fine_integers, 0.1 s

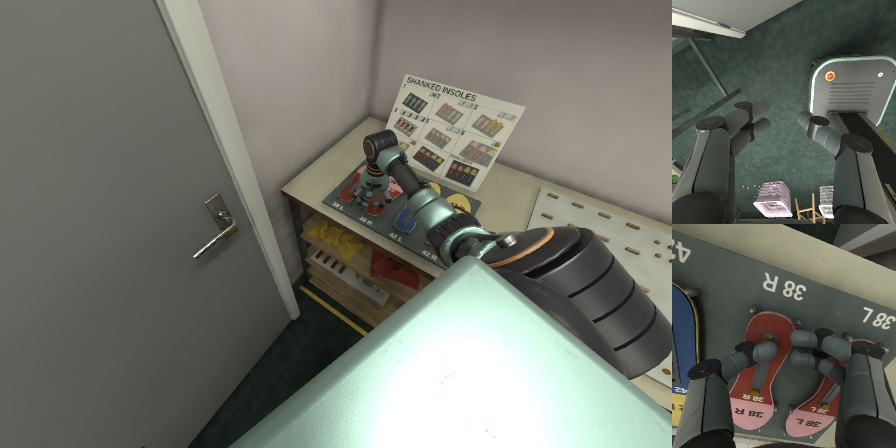R 511 -480 875, 0 0 -100, 79 62 0, 12, tips 0 -15 130, 12 14 130, -12 14 130. L 207 290 774, -3 13 -99, -11 -99 -12, 30, tips 0 24 145, 12 -23 147, -12 -23 147. Base. Head -36 52. Camera 113 -44 1512, 50 -36 -79, -59 -81 0
51135,-47997,87497,13715,28257,9,1196,0,-1498,12951,1152,1439,13044,-1151,1378,13020,20749,29023,77379,-30128,1611,522,2992,0,2416,14539,1151,-2286,14666,-1152,-2286,14666,0,0,0,-6295,9076

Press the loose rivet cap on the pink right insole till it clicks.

51137,-48007,86939,13709,28256,25,1205,0,-1489,12952,1152,1450,13037,-1151,1361,13011,20718,28987,77403,-30127,1610,501,2997,0,2368,14490,1152,-2331,14620,-1152,-2331,14620,0,-3,1,-6288,9077
